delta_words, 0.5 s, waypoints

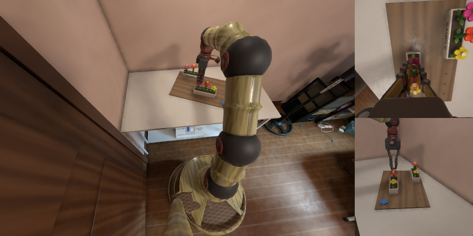R 166 591 672, 0 100 0, 30 0 95, 12. Camera 730, 0 86 51, 100 0 0

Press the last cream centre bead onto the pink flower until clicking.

R left 2 down 2 near 1 close 12
